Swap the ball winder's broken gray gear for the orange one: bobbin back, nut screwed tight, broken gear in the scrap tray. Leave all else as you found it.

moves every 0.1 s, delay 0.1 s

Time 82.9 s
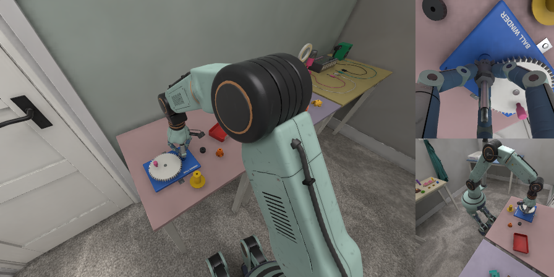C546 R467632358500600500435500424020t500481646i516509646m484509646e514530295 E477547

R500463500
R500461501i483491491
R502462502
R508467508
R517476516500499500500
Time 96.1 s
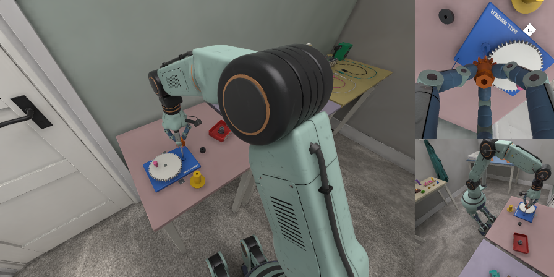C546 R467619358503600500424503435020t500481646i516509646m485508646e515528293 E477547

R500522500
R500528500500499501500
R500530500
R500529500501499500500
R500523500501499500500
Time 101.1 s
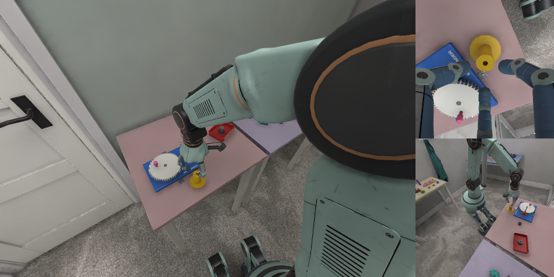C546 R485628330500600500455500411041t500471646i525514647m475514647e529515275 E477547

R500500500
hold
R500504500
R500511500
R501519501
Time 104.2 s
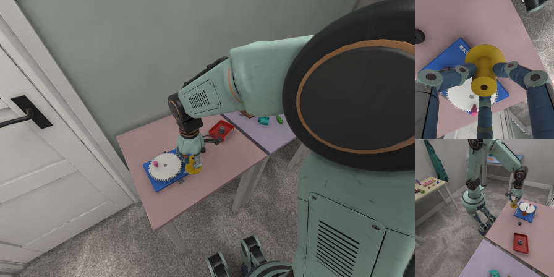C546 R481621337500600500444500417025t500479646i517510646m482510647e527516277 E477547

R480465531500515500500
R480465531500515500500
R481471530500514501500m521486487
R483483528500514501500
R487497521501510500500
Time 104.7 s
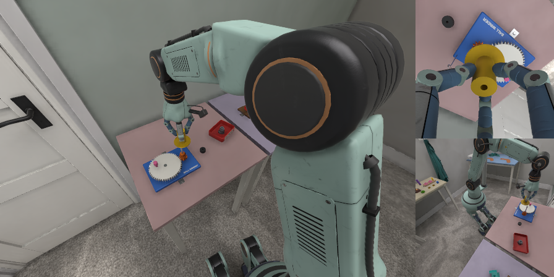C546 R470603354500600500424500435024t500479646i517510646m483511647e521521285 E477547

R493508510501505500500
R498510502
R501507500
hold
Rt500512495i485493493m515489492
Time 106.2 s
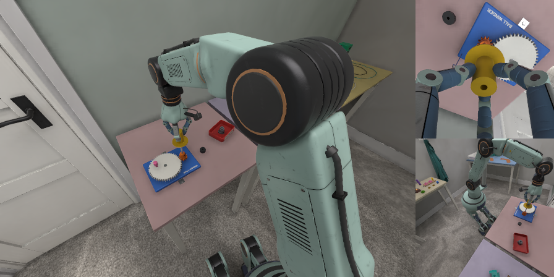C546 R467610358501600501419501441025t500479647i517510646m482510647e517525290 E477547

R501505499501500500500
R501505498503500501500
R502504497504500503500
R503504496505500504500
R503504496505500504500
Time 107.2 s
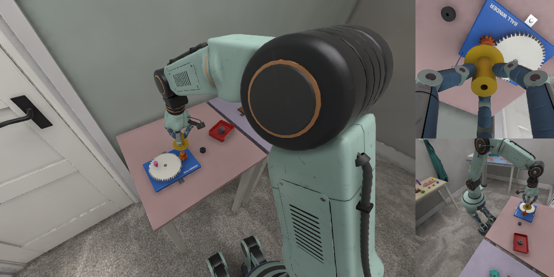C546 R468615357495599509419501441024t500479646i517509646m483510646e520522286 E477547

R498500503499500499500i479489488
R497500504495500496500
R497500504492500494500t500512495i485493493m514489492
R498502502494500496500
R500502500
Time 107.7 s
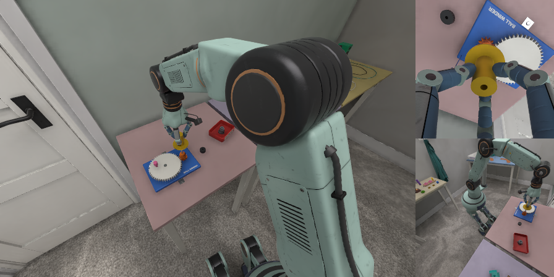C546 R467615358501600501419502441024t500479646i518510646m483510646e517525290 E477547

hold
hold
R500500500
hold
R500501500
R500505500
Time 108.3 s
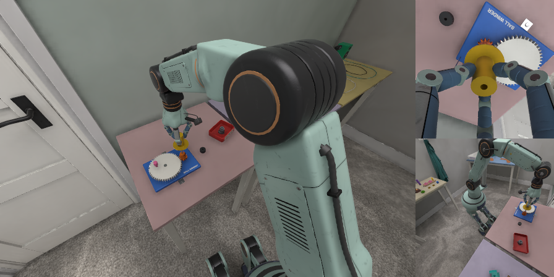C546 R467615358501600501419501441025t500479647i518510646m483510646e516526291 E477547

R500511500
R500518500
R500523500
R500519500
R500513500
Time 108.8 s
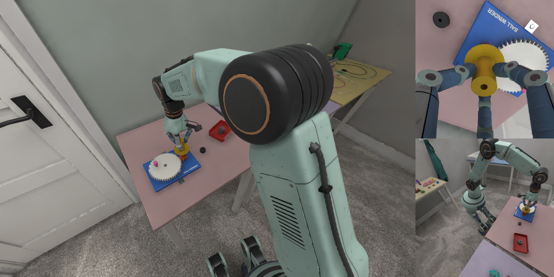C546 R467624358501600501419501441025t500479647i518510646m483510646e515528293 E477547

hold
R500502500
hold
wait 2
R500501500
R500503500500499500500
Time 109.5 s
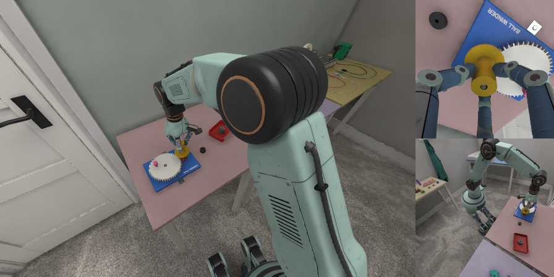C546 R467626358501600501419501441025t500479647i518510646m483510646e514529294 E477547

R500503500500493500500
R500502500500489500500
R500501500500498500500
R500500500500510500500
R499500500500515500500
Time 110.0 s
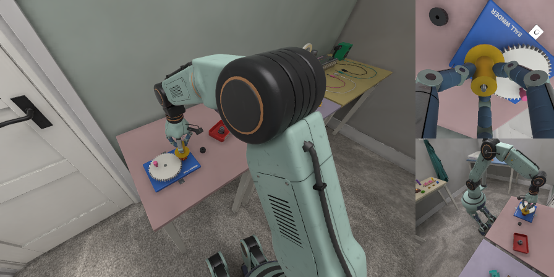C546 R467628358501600501423501437025t500479647i518510646m482510646e514529294 E477547

R499500500500515500500
R500502500500509500500
R500503500
R500503500
R500503500
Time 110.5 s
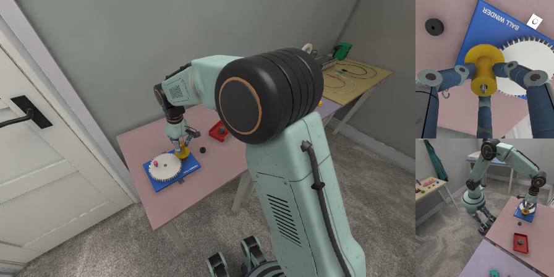C546 R467629358501600501413501451025t500479647i518510646m482510646e514529294 E477547

hold
R500501500
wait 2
Rt500510496i489494495m511492495
Rt500503499i496498499m504497499
Rt500499500i501501500m499500500
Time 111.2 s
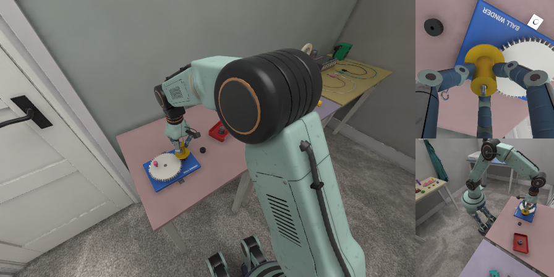C546 R467629358501600501413501451025t500479647i518510646m482510647e514530295 E477547

Rt500497500i503502500m498501500
Rt500495499i504502499m496502499
Rt500493499i507504499m493504499
Rt500495500i505503500m494503500
Rt500498500m496502500
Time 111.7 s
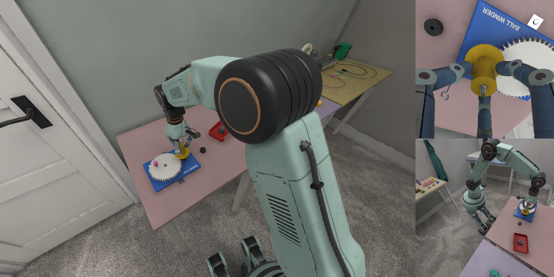C546 R467629358501600501413501451037t500472646i523513646m477513646e514530295 E477547

R500499500m499501500
R500494500
R500486500
R500475500
R501468501
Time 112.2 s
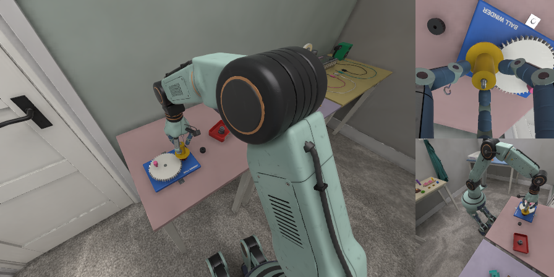C546 R467625358501600501413501451041t500471646i525514646m475514646e514529294 E477547

R508473505500497500500
R516485511499494500500
R522507515499491500500
R525527517500489500500
R527535518500489500500
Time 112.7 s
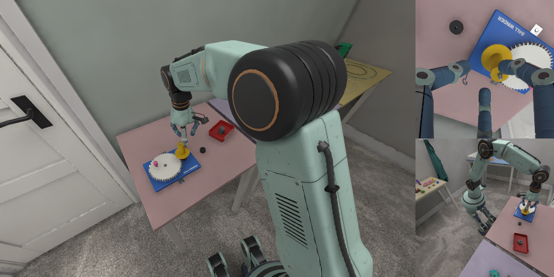C546 R474619363501600500419501442041t500471646i525514646m475515646e518527293 E477547

R527535517500489500500
R525533516500489500500
R521528513500491500500
R516520510500494500500
R510512506501496500500
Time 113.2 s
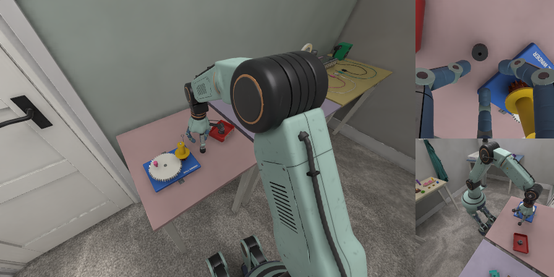C546 R488637372500600499432499427041t500471646i525514646m475515646e520533303 E477547

R505506503
hold
hold
hold
R500506499
R500513499
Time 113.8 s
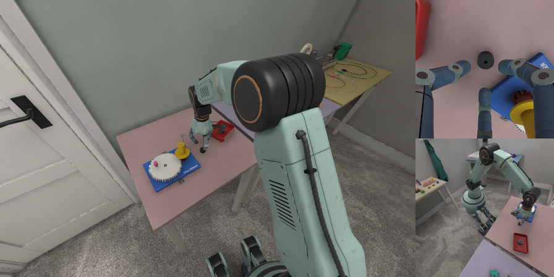C546 R489639373500600500433500426041t500471646i525514646m475515646e520533303 E477547

R500520500
R500523500
R500520500
R500515499
R500508500
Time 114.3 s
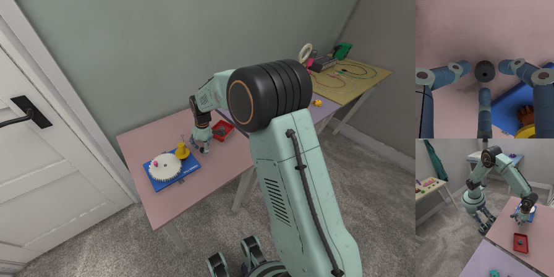C546 R490649372500600500433500426041t500471646i525514646m475515646e519537307 E477547

R500502500
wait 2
Rt500504500i496498500m504498500
hold
Rt500504500i496498500m504498500
Rt500504500i496498500m504498500
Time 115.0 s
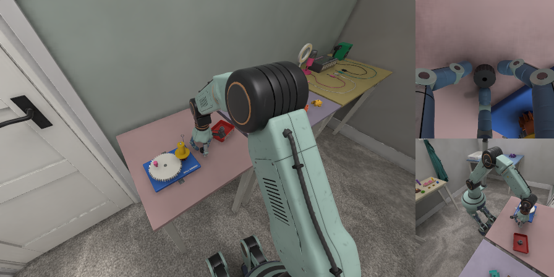C546 R489651372500600500433500426036t500474646i523513647m477513646e518538307 E477547

Rt500504500i496498500m504498500
Rt500504500i496498500m504497500
Rt500504500i496498500m504497500
Rt500504500i496498500m504497500
Rt500502499i496498498m504498498
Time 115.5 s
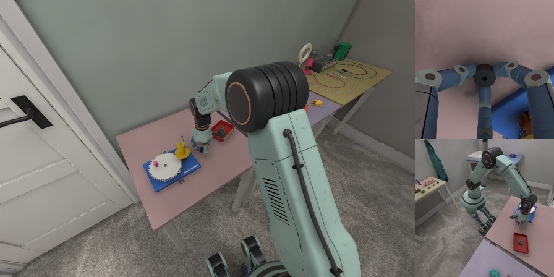C546 R489651372500600500433500426025t500479647i518510647m482510647e518538307 E477547

Rt500508496i488493494m512493494
Rt500514492i481489488m519489488
Rt500517492i479488487m521488487
R500496500t500516493
R500489500t500515493
R499479499500499500500
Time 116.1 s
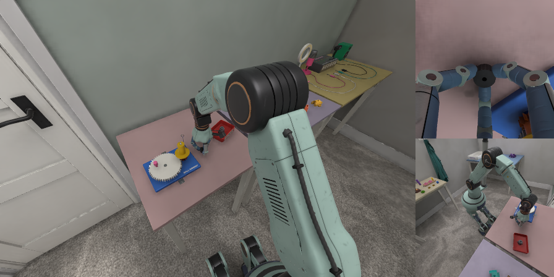C546 R490650372500600500433500426022t500481646i516509646m484510646e518538307 E477547

R497469498500497500500i480489488
R492464495499493500500
R486464491499488500500
R481465488500485500500
R480469487500484500500
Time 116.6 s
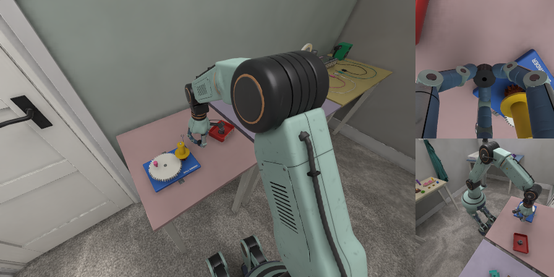C546 R486634370500600500441500419022t500481646i516509646m484510646e520531300 E477547

R479470487500483500500
R479471487500483500500
R479471487499483500500
R480471487499483500500
R481479488500484500500
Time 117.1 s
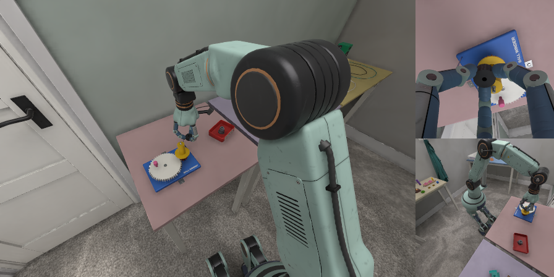C546 R475617363500600500470500405022t500481646i516509646m484510646e519526293 E477547

R484493489500487500500
R489504493499491500500
R495511497499495501500
R498511500
R500506500500500500500
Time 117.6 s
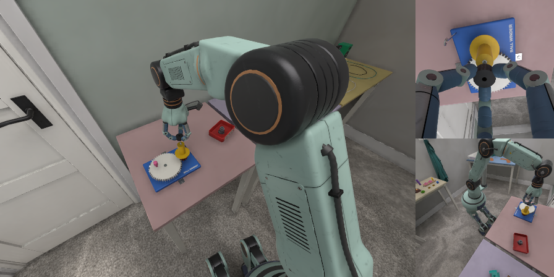C546 R467614358500600499491499400022t500481646i516509646m484510646e517526291 E477547

hold
hold
hold
R500501500
R500504500501500500500
R500505499
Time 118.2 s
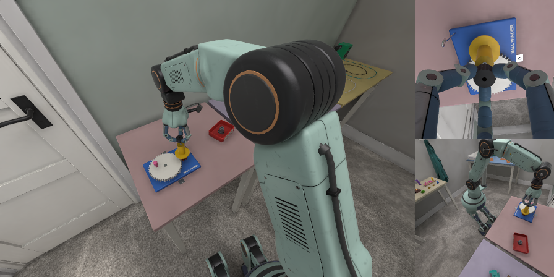C546 R467616358500600500491500400022t500481646i516509646m484509646e516526292 E477547

R500505499501499500500
R500505500501496500500
R500504500500491500500
R500503500500487500500
R500502500500485500500
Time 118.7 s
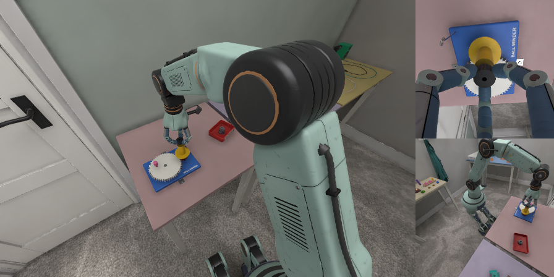C546 R467618358500600501503501400022t500481646i516509646m484510646e516526292 E477547

R500502500500484500500
R500503500500484500500
R500503500500484500500
R500503500500484500500
R500503500500485500500
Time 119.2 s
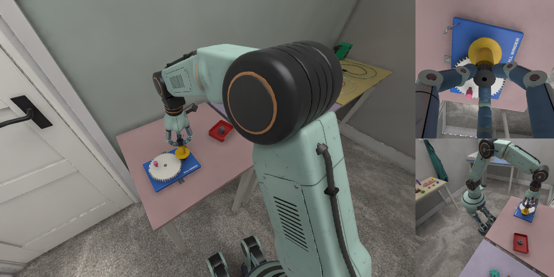C546 R467620358499600501531501405022t500481646i516509646m484509646e516527292 E477547

R500503500500489500500
R500501500500494500500
R500500500
hold
hold
R500500500500522500500
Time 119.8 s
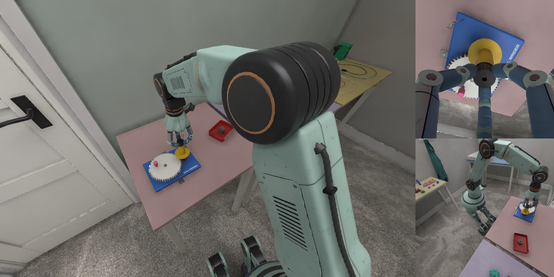C546 R467621358499600500544501410022t500481646i516509646m484509646e516527292 E477547

R500500500499544501500
R500500500499551501500
R500500500499552500500
R500500500499552500500
R500500500500552500500
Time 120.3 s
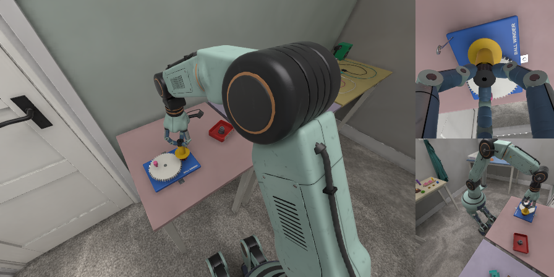C546 R467621358499600500474500404022t500481646i516509646m484510646e516527292 E477547

R500500500500552500500
R500500500499552501500
R500500500499552501500
R500500500499552500500
R500500500499552500500
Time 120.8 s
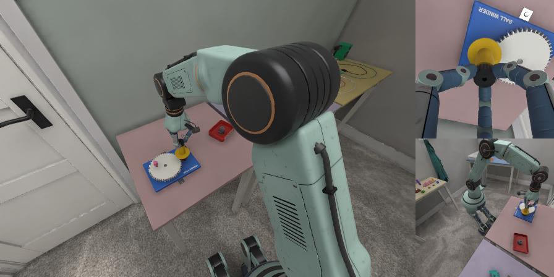C546 R467621358499600500405499469022t500481646i516509646m484510646e516527292 E477547

R500500500500552501500m519488488
R500500500500552501500
R500500500499551501500
R500500500499552501500
R500500500500553500500
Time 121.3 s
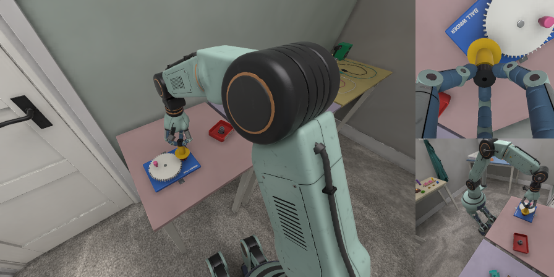C546 R467621358499600500421499562022t500481646i516509646m484510646e516527292 E477547

R500500500500552500500
R500500500499552501500
R500500500499552501500
R500500500500552501500
R500500500500552501500
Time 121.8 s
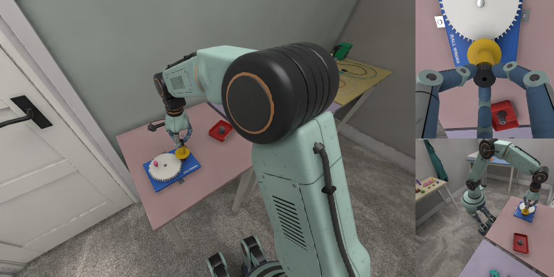C546 R467621358499600500509500600022t500481646i516509646m484509646e516527293 E477547

R500500500500552501500
R500500500499552500500
R500500500499552500500
R500501500500552501500
R500500500500552501500
